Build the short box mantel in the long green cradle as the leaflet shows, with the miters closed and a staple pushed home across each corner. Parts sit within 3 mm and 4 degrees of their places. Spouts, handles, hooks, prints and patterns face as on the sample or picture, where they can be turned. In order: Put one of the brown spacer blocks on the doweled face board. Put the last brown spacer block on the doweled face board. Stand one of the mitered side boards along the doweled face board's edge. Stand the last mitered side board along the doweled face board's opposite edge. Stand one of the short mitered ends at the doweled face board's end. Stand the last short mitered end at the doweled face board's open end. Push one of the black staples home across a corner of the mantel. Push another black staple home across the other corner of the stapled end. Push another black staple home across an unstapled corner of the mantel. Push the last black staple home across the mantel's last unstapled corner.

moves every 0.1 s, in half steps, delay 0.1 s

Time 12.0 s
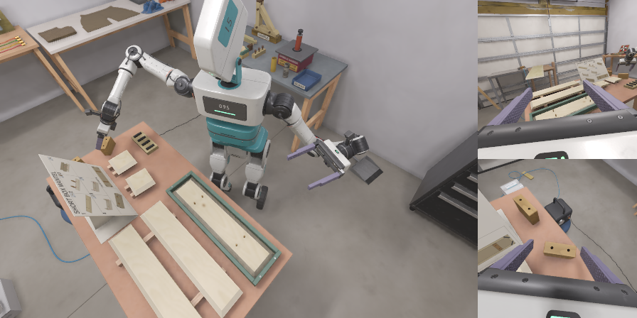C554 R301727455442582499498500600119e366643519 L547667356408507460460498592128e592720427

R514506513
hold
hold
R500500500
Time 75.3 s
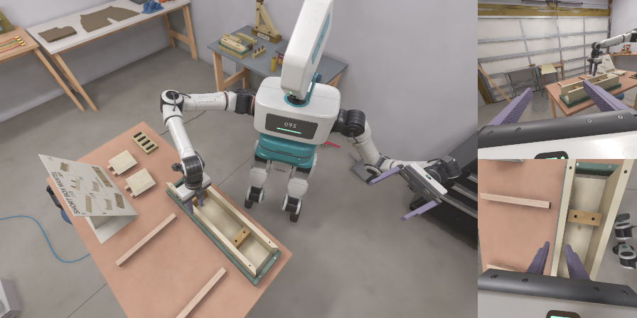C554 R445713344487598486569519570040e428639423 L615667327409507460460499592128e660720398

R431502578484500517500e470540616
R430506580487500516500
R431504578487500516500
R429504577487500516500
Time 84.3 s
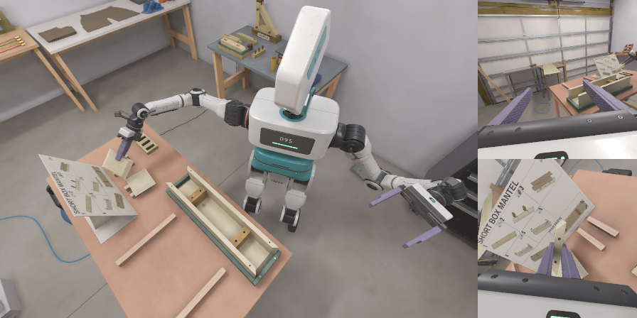C554 R348710406448569450504560580017e440682485 L608667306408507461460498592128e653720377

R569474461525474509500e492482498
R574476466522472511500e498484502
R577480471522472511500e501490504
R580484478523472509500e501492504
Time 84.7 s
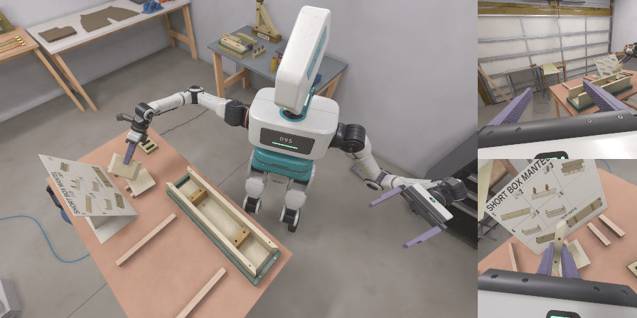C554 R363704397452575454484544588017e439678485 L608667306408507461460499592128e653720377

R581486482523472509500
R580490490524472505500
R577494495525474499500
R570498498526476493500e479482483
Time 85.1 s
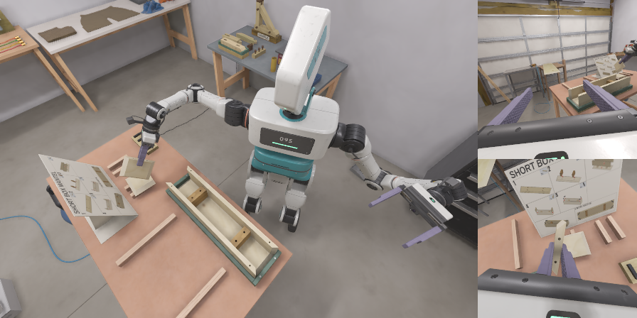C554 R381701393456579458462526589017e439675485 L608667306408507461460498592128e653720377

R563500501527478489500e472482476
R558500504528480485500e468480469
R558502506528480483500e467478464
R556504504526480483500e468478465
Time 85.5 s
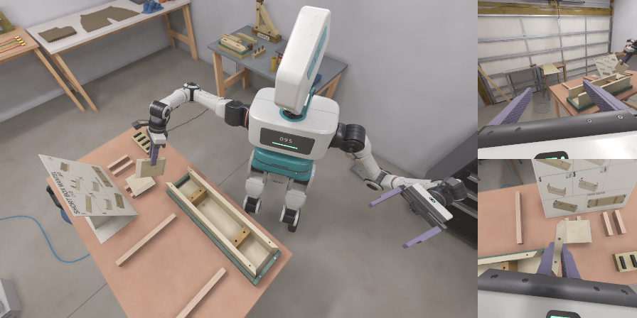C554 R395701393468590469449511585017e433671481 L608667306408507461460499592128e653720377

R555508503526480481500e469478463
R551510502526482481500e469480461
R547512500524482481500e470482457
R544520495521482480500
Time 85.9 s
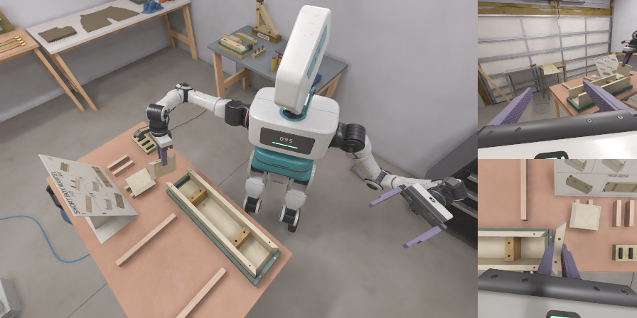C554 R407703394485598485437502578017e426666473 L608667306408507461460499592128e653720377

R539526490516486481500
R529536490511490486500
R520544490504494489500
R514538491
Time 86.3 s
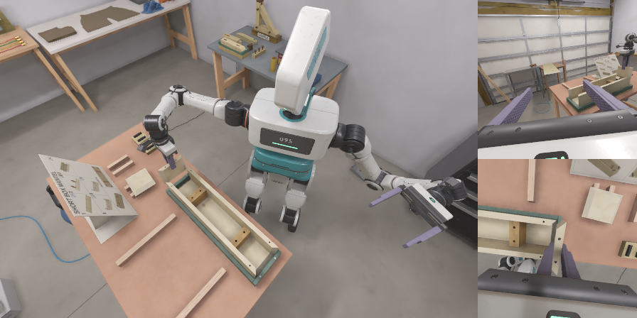C554 R416709392499600498429501571017e422663466 L608667306408507461460498592128e653720377

R507526493498500498500
R503514496
hold
hold
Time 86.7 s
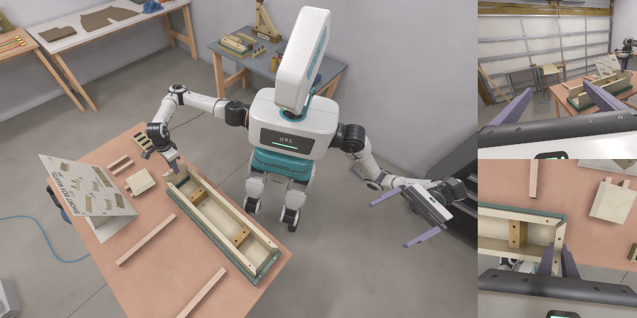C554 R418715391502600497429504570017e422663466 L608667306408507461460498592128e653720377

hold
R502500500500500498500
R504504499498500498500
R505512497498500498500
R505516497498500498500
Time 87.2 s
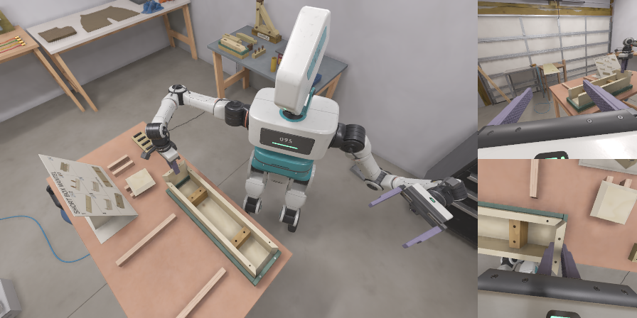C554 R418716391504600497429505570017e422663466 L608667306408507461460498592128e653721377

R504520499
R504522501500500498500
R504526501502500498500
R504528501502500500500
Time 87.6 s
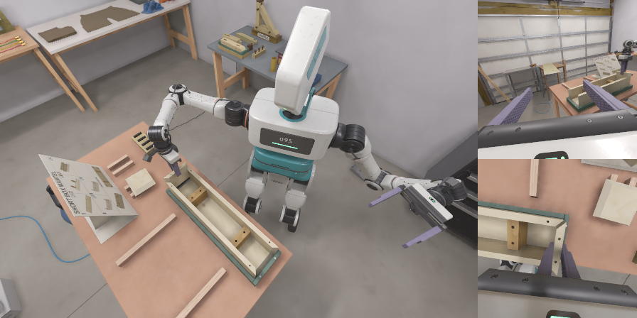C554 R419720391503600497428505569017e423663467 L608667306408507461460498592128e653720377

R502528498504502501500
R502526498504502501500
R502520500504500501500
R502514500
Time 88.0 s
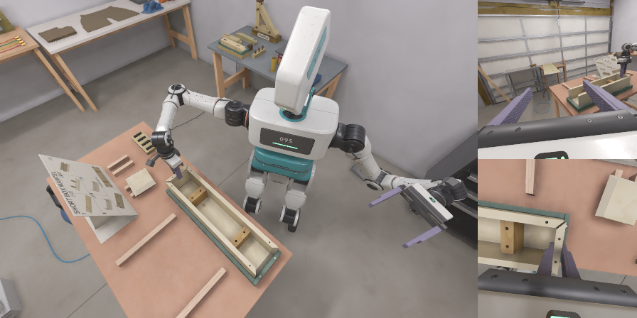C554 R419726390502600499428502570017e422663466 L608667306408507461460498592128e653721377

hold
R502508500500500498500
hold
hold
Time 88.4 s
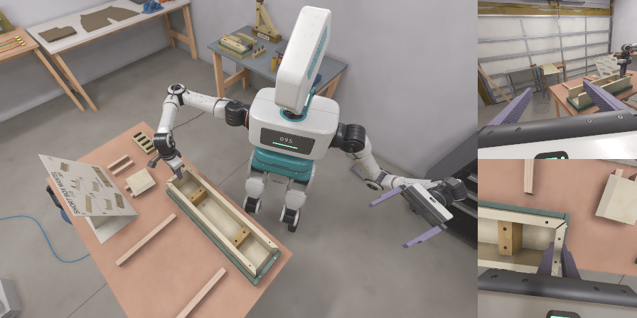C554 R419727390500600500428500570017e422662465 L608667306408507461460498592128e653720377

R500506500
R502504500
R502502500
R502500502500500498522
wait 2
R500500500
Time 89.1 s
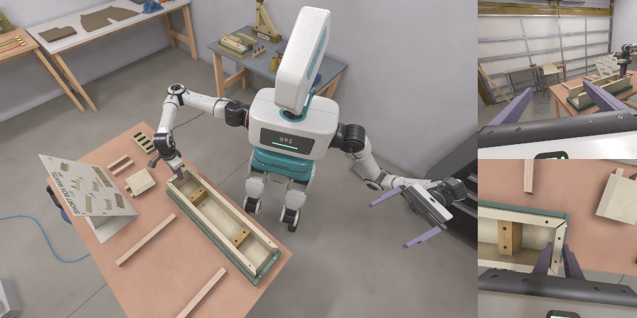C554 R419727391501600500428500570039e422662465 L608667306408507461460498592128e653721377

R498498498
R500488498
R500474500
R498462502497496505500
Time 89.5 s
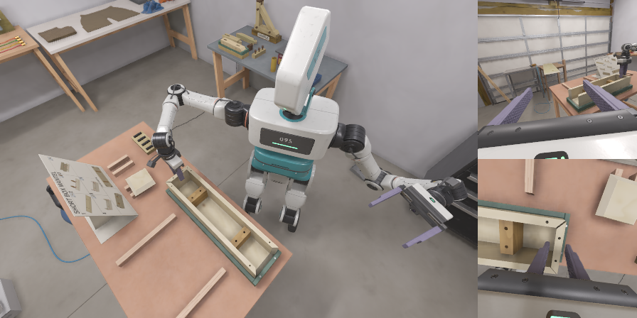C554 R419724390501600500428501570039e422662465 L608667306408507461460499592128e653720377

R494454499492492511500e508510510
R486456499489488516500
R477464501485484521500
R468474506485480525500
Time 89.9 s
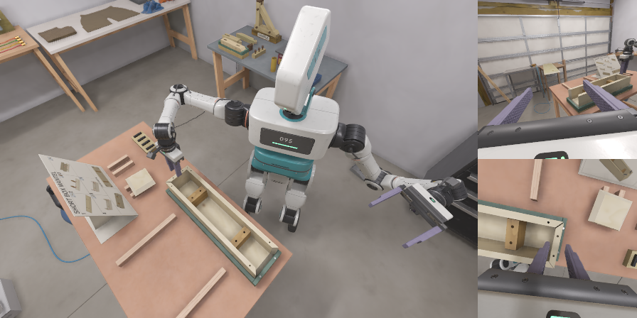C554 R417716390492599493424498565039e423664468 L608667306408507461460498592128e653720377

R460482508485478525512
R453490509486478526500
R451494510488478526500
R451498510490478527500e540520545
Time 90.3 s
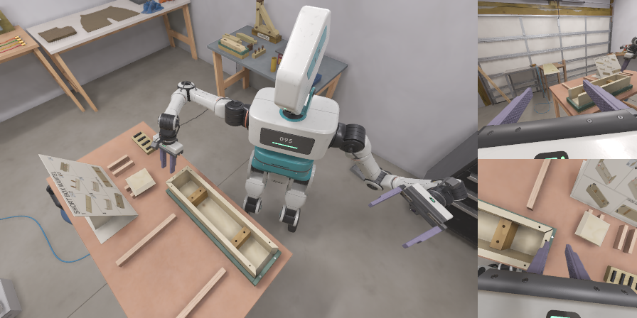C554 R408712392475594479415489552050e430667477 L608667306408507461460498592128e653720377

R449498510490478527500e542522543
R449500512492476527500e543518538
R448502514494476527500
R450506516498474528500
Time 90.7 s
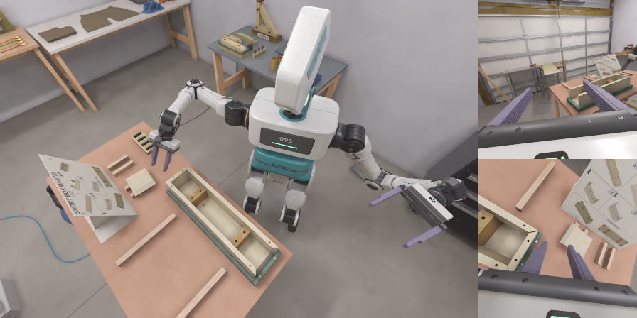C554 R397712395461586468411474537051e439671486 L608667306408507461460499592128e653720377

R453512519503474527500
R459520522505474524500
R463528523508472522500e534508521
R468532524510472522500e533508519
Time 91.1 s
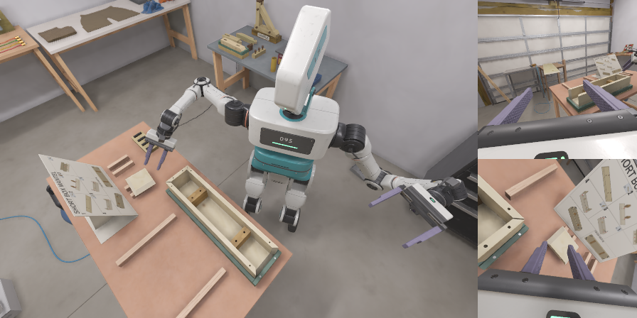C554 R387715399452579461412456518051e448672493 L608667306408507461460498592128e653720377

R477536524512472523500e533504519
R483538523514474523500
R486536520512474523500
R487536516512474523500
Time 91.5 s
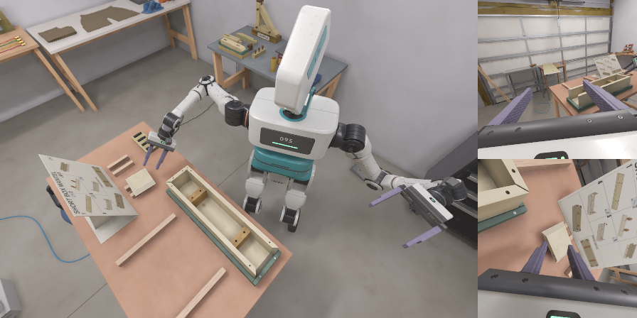C554 R382723404448574457420440496051e455673497 L608667306408507461460499592128e653720377

R487536514513474525500
R488532508513476525500
R487530505511478525500
R486528499511478525500
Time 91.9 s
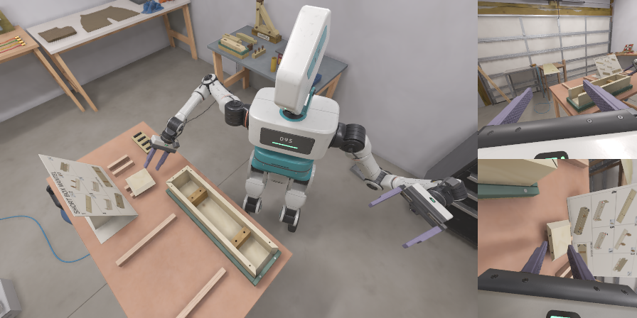C554 R379731406443567453435428475051e458672499 L608667306408507461460498592128e653720377

R485522495512480523500e500516498
R489514494509486516500e498514498
R493508494506490511500e498510498
R496504497
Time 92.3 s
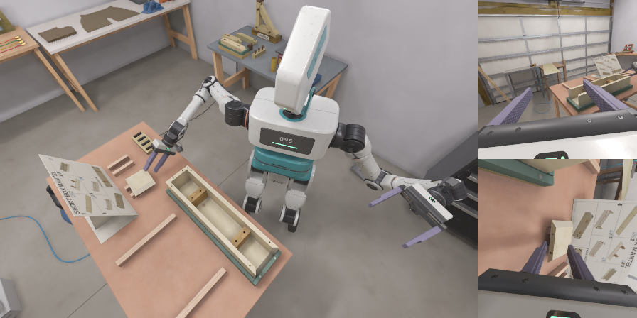C554 R376735405439562450452421461051e459675499 L608667306408507461460498592128e653720377

hold
hold
R496504497
R491508494
R484516489
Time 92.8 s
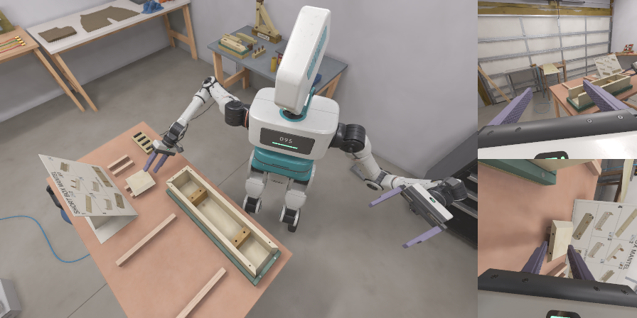C554 R375736405439562450453421461051e458676498 L608667306408507461460498592128e653720377

R479522483
R476524479
R475524481
R479520483
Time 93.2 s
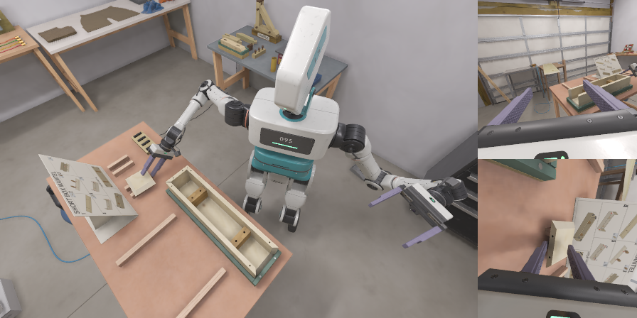C554 R371740402439562450453421461051e453679495 L608667306408507461461498592128e653720377

R484516487
R489506492498500502500
R493496494495500505500
R496484497492500511500
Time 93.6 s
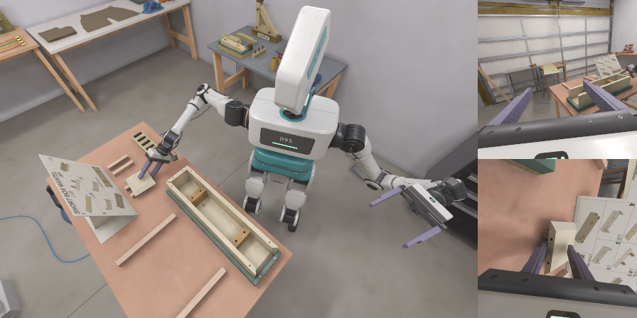C554 R367743398439561449453421461051e450682492 L608667306408507461460498592128e653720377

R498474498487500516500
R500468500483500521500
R500466500481500523500
R500474500484500517500
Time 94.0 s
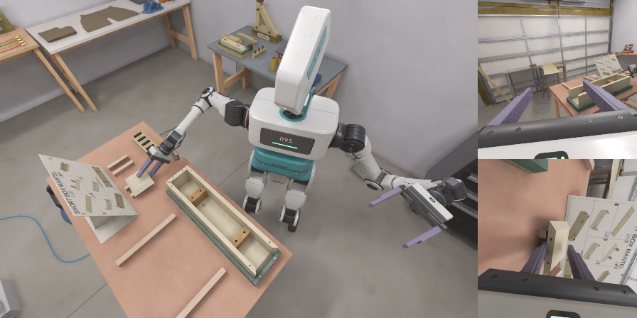C554 R367739398433549444462413469051e458690493 L608667306408507461460498592128e653720377

R500484498490500510500
R500492498497500505500
hold
hold
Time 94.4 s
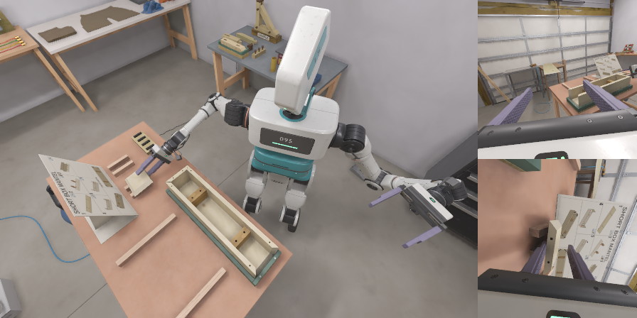C554 R367734398429538441471407476051e464697493 L608667306408507461460498592128e653720377

R500500500498500500460
R500500500498500500460
R500500500500500500460
R500500502500500500463
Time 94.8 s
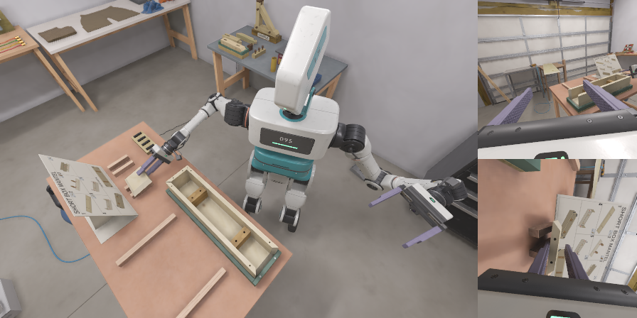C554 R367734398429537441471407477026e464697493 L608667306408507461460498592128e653720377

hold
hold
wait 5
R500492500
R500480498500500498500
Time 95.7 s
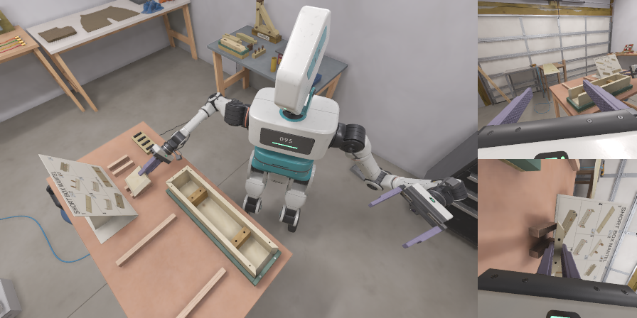C554 R367734398429537441471407477017e465697493 L608667306408507461460498592128e653720377

R504460493500502492500
R509446488497506485500
R517440475497510477500
R526438463496512471500
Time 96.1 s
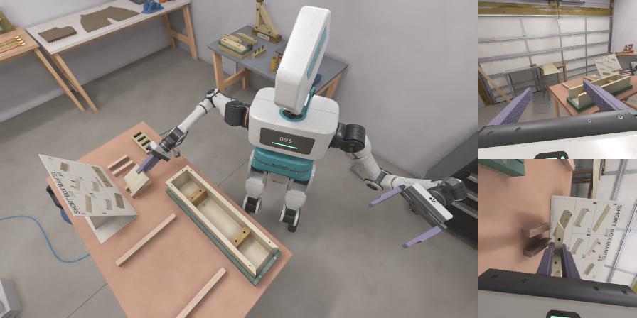C554 R368727397430542442464409478017e461690495 L608667306408507461460499592128e653720377

R534440452496512469500
R540442447496514469500
R547444440494516470500
R552444435494516470500e424486443
